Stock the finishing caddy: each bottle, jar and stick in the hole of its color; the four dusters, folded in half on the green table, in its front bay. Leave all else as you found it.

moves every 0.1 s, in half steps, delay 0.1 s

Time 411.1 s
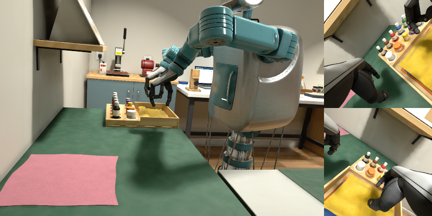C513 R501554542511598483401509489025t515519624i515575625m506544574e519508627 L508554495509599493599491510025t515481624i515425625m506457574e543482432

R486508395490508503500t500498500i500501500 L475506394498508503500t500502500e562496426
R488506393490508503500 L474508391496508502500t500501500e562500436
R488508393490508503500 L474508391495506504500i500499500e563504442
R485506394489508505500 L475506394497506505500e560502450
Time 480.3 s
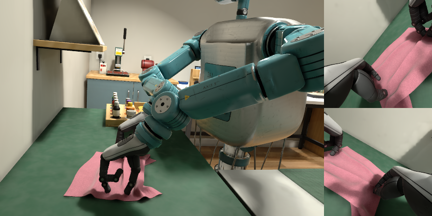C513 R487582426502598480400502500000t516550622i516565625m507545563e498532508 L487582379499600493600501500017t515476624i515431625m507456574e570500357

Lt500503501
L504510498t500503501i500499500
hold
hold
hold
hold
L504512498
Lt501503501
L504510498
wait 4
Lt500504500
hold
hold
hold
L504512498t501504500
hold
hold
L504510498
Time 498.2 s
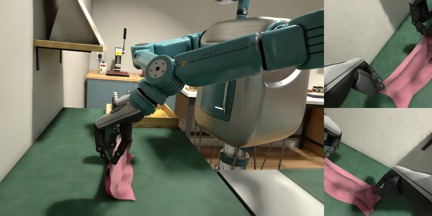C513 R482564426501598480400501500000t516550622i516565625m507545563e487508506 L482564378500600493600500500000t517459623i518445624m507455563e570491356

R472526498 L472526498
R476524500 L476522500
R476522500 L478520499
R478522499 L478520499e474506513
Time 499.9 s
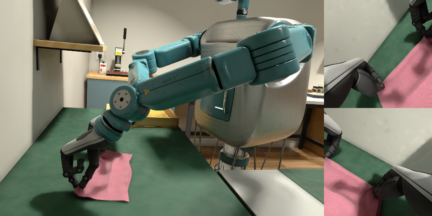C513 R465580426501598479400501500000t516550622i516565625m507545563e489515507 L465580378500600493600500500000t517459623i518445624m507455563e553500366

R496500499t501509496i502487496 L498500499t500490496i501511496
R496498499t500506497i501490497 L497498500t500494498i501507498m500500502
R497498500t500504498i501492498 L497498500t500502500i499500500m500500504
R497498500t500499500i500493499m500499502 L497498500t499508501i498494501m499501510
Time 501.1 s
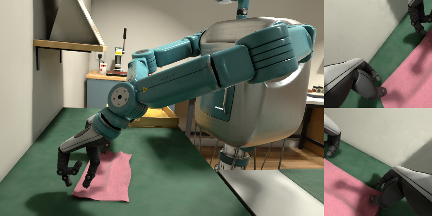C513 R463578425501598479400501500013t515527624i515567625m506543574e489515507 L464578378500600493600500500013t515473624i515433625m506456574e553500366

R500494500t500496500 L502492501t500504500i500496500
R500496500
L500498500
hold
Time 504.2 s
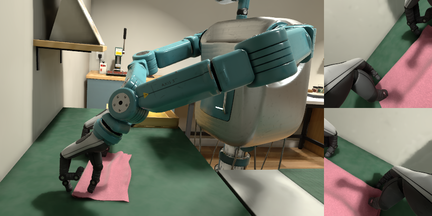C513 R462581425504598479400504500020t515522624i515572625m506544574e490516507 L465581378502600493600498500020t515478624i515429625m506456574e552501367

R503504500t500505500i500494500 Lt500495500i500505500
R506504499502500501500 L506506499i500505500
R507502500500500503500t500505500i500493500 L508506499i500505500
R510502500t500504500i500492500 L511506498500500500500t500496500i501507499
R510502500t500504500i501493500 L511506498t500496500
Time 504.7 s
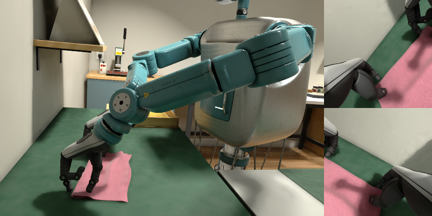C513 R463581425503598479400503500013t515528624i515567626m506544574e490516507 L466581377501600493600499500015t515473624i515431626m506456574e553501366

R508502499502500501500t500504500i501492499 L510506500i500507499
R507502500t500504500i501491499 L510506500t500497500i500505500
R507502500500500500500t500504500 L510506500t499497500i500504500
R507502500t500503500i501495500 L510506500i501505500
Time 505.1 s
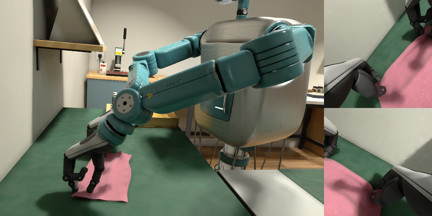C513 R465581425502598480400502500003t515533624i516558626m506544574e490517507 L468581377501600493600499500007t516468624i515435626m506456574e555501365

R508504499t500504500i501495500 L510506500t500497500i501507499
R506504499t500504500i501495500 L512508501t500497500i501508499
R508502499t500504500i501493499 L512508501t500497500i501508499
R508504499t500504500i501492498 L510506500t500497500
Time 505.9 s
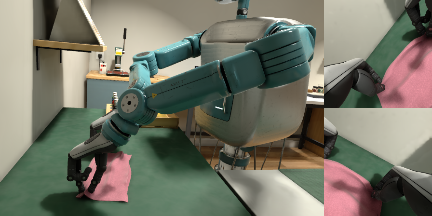C513 R467581425502598479400502500000t515540625i516555627m506544574e490517507 L470581377501600493600499500000t515462624i516441627m506456574e557501364

R500504500t502511496i503484495m500500498 Lt500495500i501505499
Rt502518492i504476491m500500497 Lt500499499i501506498
R500504500t502521491i504475489m500500497 Lt500491497i502514496m500500499
Rm500500497 Lt502484494i504522493m500500497
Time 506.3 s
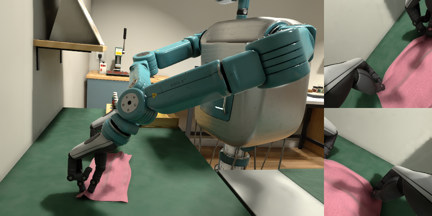C513 R467581425502598479400502500000t515540625i517553626m506544572e490517507 L470581377501600493600499500000t515461625i516443627m506456574e557501364

Rm500500497 Lt502480492i505525490
Rm500500497 Lm500500497
Rm500500497 Lm500500497
Rm500500497 Lm500500497
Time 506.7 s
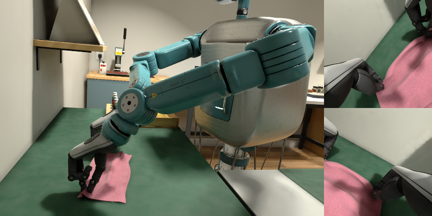C513 R467581425502598479400502500000t515540625i516554626m506544568e490517507 L470581378501600494600499500000t513460624i516446626m506456571e556501364

Rm500500497 Lm500500497
R500502500m500500497 L504506498m500500497
R500498500 L504502498m500500497
R500494500m500501498 L504498498m500500497
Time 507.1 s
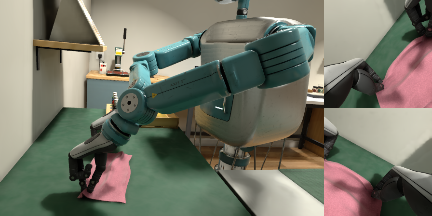C513 R467581425502598479400502500000t515540625i516554626m506544564e490517507 L470581378501600494600499500000t513459624i516446626m506456567e556501364

R500490500 L503494500m500500497
R502488501 L500488500m500499498
R502486501 L500484500m500499498
R503484500 L503482500
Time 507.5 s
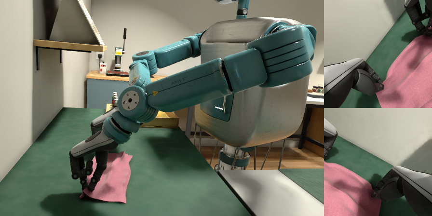C513 R467579425502598480400502500000t515541625i516554626m506545563e490516507 L470580377502600493600498500000t514459624i516446626m506456563e557500363

R503482500 L504480501
R504480501 L504480501
R504478501 L504478501
R504480501 L504478501
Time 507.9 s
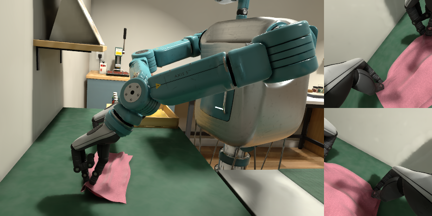C513 R468575425502598480400502500000t515541625i516554626m506545563e489515508 L471575377502600493600498500000t514459624i516446626m506455562e559498362

R506482499 L504480501
R503488500 L503488500
R500494500
R500500500
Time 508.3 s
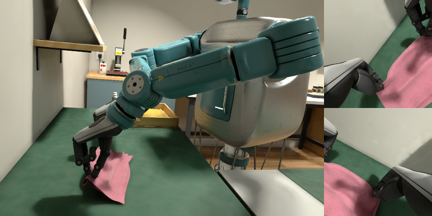C513 R469572425502598480400502500000t515541625i516554626m506545563e488513508 L472572377502600493600498500000t514459624i516446626m506455562e560496361

L500500500
hold
R503496500 L503496500
R507490500 L507488500
R512480501 L512480501
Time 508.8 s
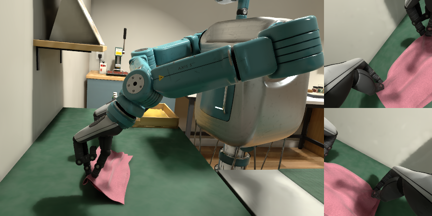C513 R469571425502598480400502500000t515541625i516554626m506545563e488513508 L472571377502600493600498500000t514459624i516446626m506455562e560496361

R516472502500498500500 L516474502500498500500
R518468503e490480503 L522470501
R520466502 L522466501498498499500
R520466502 L522466501e523476489
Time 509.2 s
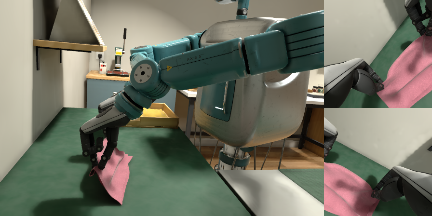C513 R472565426502598480400502499000t515541625i516554626m506545563e487511508 L476565378502600493600498501000t514459624i516446626m506455562e564494359

R522466501500498500500 L523464502
R523466502 L528464502
R528462502501500498500 L530462502
R530460502 L530460502
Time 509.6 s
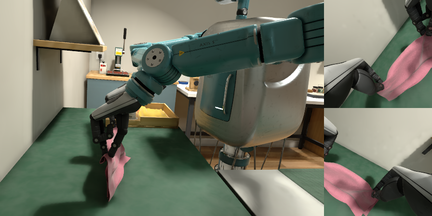C513 R477558426502598480400502498000t515541625i516554626m506545563e486508508 L482558378502600493600498502000t514459624i516446626m506455562e569489356

R533460502 L532458503
R533460502503498500500 L532458503501498498500
R533460502 L533460502
R533462502e502476487 L533464502
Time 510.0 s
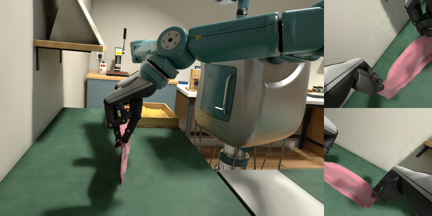C513 R484549427503598481400502497000t515541625i516554626m506545563e486504507 L488549379502600493600498502000t514459624i516446626m506455562e577486354

R533466502 L535470503
R532470503503498500500 L535472503500498500500
R533474502e502470487 L535476503
R533474502502498501500e502454484 L535476503500496500500
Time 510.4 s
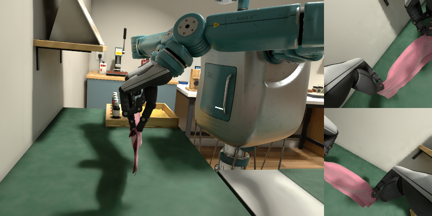C513 R492542427503598482400503497000t515541625i516554626m506545563e486500504 L496542379502600493600498503000t514459624i516446626m506455562e584484352

R533476502502496501500e502452487 L535478503
R529478501e504460488 L530480502
R519484501501498498500e504468491 L522486501500498500500
R512492501e502480497 L514492500
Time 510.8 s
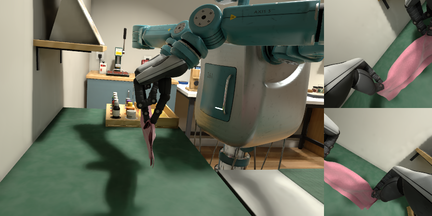C513 R498537427503598482400502495000t515541625i516554626m506545563e487491501 L503538380502600493600498505000t514459624i516446626m506455562e591484351

R504496501
hold
hold
hold
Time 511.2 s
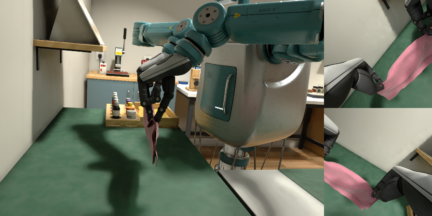C513 R499536428503598483400502494000t515541625i516554626m506545563e487488501 L504537380502600493600498506000t514459624i516446626m506455562e593483351

hold
hold
hold
hold
B497496498
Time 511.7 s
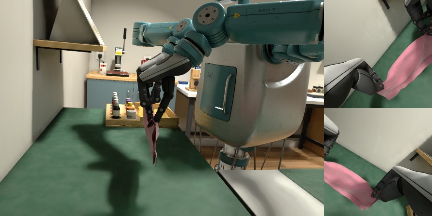C513 R499536428503598483400503494000t515541625i516554626m506545563e487488501 L504537380502600493600498506000t514459624i516446626m506455562e593483351

B489488493
B479477486
B470467480
B464461476
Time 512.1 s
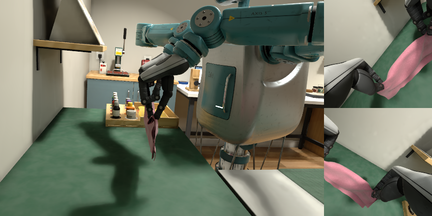C513 R500536439503598483400503497000t515541625i516554626m506545563e490488510 L504537391502600493600498503000t514459624i516446626m506455562e592483358

B461458475
B461457475
B464460476
B469466479
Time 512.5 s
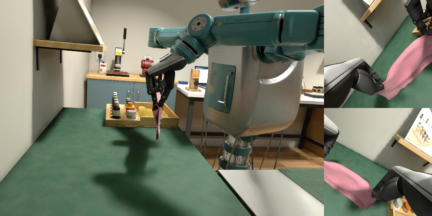C513 R506536470502598482400503505000t515541625i516554626m506545563e501488540 L506537421502600493600498495000t514459624i516446626m506455562e591483381

B477475484
B486485491
hold
hold
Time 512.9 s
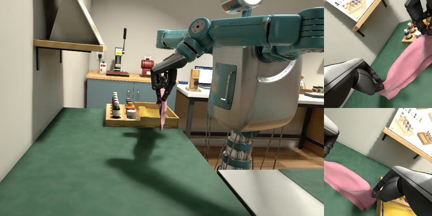C513 R511536486501598482400502509000t515541625i516554626m506545563e509488560 L509537438501600492600498491000t514459624i516446626m506455562e592483396

B500500500
hold
hold
hold
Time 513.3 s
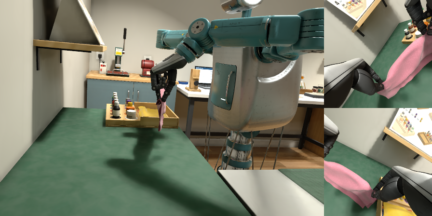C513 R510536486501598482400502509000t515541625i516554626m506545563e509488560 L508537437501600493600498491000t514459624i516446626m506455562e592483396

hold
hold
hold
hold
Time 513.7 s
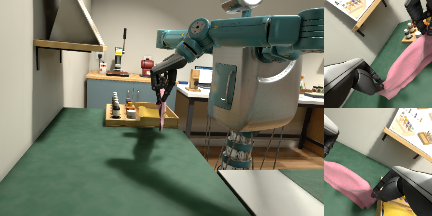C513 R510536485501598482400503509000t515541625i516554626m506545563e509488560 L508537437501600493600498491000t514459624i516446626m506455562e592483396

hold
hold
hold
hold
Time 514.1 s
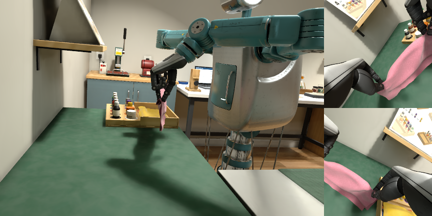C513 R510536485501598482400503509000t515541625i516554626m506545563e509488560 L508537437501600493600498491000t514459624i516446626m506455562e592483396

hold
hold
hold
hold
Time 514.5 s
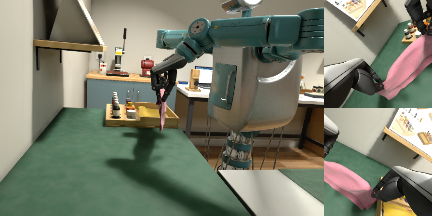C513 R510536485501598482400503509000t515541625i516554626m506545563e509488560 L508537437501600493600498491000t514459624i516446626m506455562e592483396

hold
hold
hold
R497500510500498500500 L500500510500498500500
R495498521500496500500 L501498520500496500500
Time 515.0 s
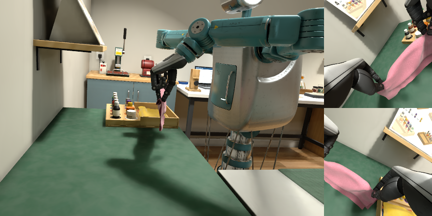C513 R510536485501598482400503509000t515541625i516554626m506545563e509488560 L508537437501600493600498491000t514459624i516446626m506455562e592483396

R491498537501494498500 L501496537500494497500
R488498548502492497500 L501496550500492497500
R486498554504492498500 L501496557501492498500
R487496557504490498500 L501496557501492498500
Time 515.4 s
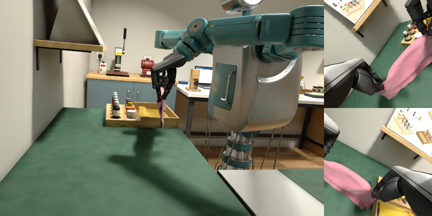C513 R509536493502599483400503505000t515541625i516554626m506545563e507489568 L509536444503600493600497495000t514459624i516446626m506455562e586482398

R487496557504490498500e488492565 L503496558500490497500
R486496558502490497500e492490566 L503496558500490497500
R484496557502492497500 L500496559501492498500
R484498557502492497500 L497496559501492498500e446480531
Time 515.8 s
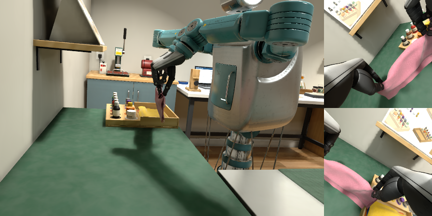C513 R506535505505599486400505498000t515541625i516554626m506545563e504487581 L509535457505600493600496502000t514459624i516446626m506455562e576480402

R483500562503492500500 L494498564500494497500
R479500568501494498500 L487500570500494497500
R475502573501496498500 L484502574
R473500572501496498500 L481500575500496500500
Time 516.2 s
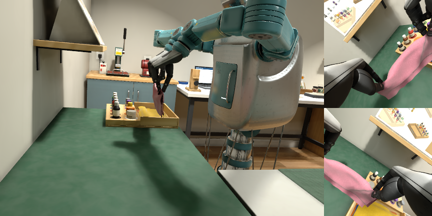C513 R502535518507599487400506493000t515541625i516554626m506545563e505487597 L508535471506600494600494507000t514459624i516446626m506455562e563477410

R475498573500496500500 L482498573502496501500e439490562
R475498573500496500500 L484500574500496500500e443488563
R475500573501496498500 L482500573500496500500
R475498570501496498500 L482498573500494500500
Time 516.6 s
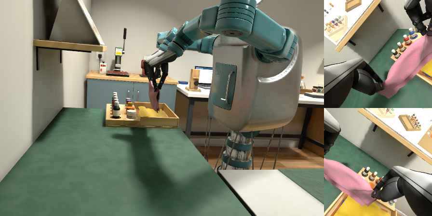C513 R497535534508599487401506490000t515541625i516554626m506545563e510488616 L504535487507600494599494510000t514459624i516446626m506455562e549476423

R477500567501496498500e540496575 L484500567
R479502561500496500500e539496562 L484502560501498498500
R481506550500496500500e536500553 L484504550503498500500
R481508541 L485508541502498501500
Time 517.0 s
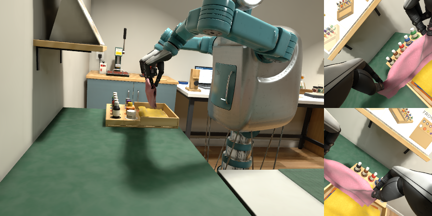C513 R492535548509599488401507486000t515541625i516554626m506545563e518488631 L500535501508600494599493513000t514459624i516446626m506455562e540476436

R482510536 L485510536
R480512535 L483512534
R480512535 L483512534500500500500
R480512535 L483512534
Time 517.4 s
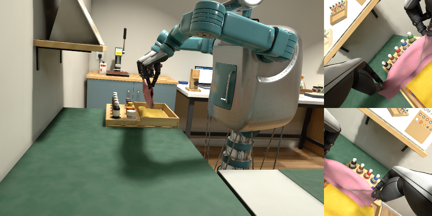C513 R488537557509599488401507485000t515541625i516554626m506545563e524489638 L497537509508600495599493514000t514459624i516446626m506455562e537477445

R483512534 L482512532
R482510532 L484512530e490502535
R487508525 L487508525500498500500
R490506517500498500500 L492504519
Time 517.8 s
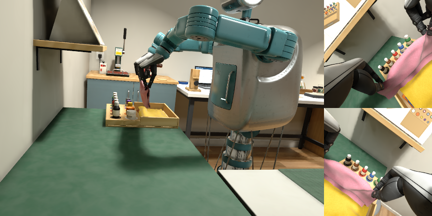C513 R484539564509599488401507485000t515541625i516554626m506545563e528490643 L493540516508600495599493514000t514459624i516446626m506455562e534479452

R496504509 L496504509
R499502502500500500500
hold
hold
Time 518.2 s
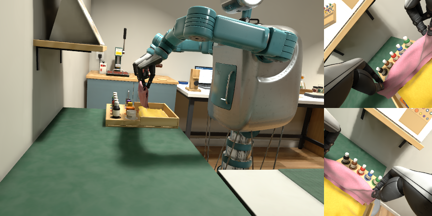C513 R483540566509599488401507485000t515541625i516554626m506545563e530490644 L492540519508600495599493515000t513459624i516446626m506455562e533479455

hold
hold
hold
hold
